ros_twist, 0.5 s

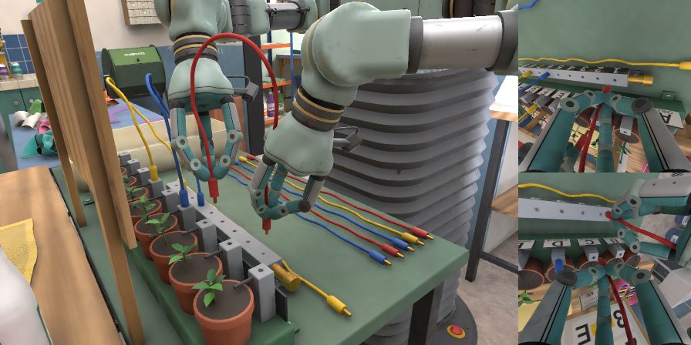R 631 137 170, 16 39 -91, 37 83 42, 1, tips 0 -7 145, 9 3 146, -9 3 146. L 565 183 108, 17 -38 -91, -38 83 -42, 1, tips 0 7 146, 8 -4 147, -9 -3 146. Base. Camera 826 552 348, -51 -77 -38, -82 57 -5

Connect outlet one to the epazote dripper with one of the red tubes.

right_twist: {linear: {x: 0.000, y: -0.001, z: 0.000}, angular: {x: 0.00, y: 0.00, z: 0.00}}
right_gripper: {position: 0.000}
right_thumb: {thumb_x: 0.000, thumb_y: 0.000, thumb_z: 0.000}
right_index: {index_x: 0.000, index_y: 0.000, index_z: 0.000}
right_middle: {middle_x: 0.000, middle_y: 0.000, middle_z: 0.000}
left_twist: {linear: {x: 0.000, y: -0.001, z: 0.000}, angular: {x: 0.00, y: 0.00, z: 0.00}}
left_gripper: {position: 0.000}
left_thumb: {thumb_x: 0.000, thumb_y: 0.000, thumb_z: 0.000}
left_index: {index_x: 0.000, index_y: 0.000, index_z: 0.000}
left_middle: {middle_x: 0.000, middle_y: 0.000, middle_z: 0.000}
cmd_vel: {linear: {x: 0.000, y: 0.000}, angular: {z: 0.000}}
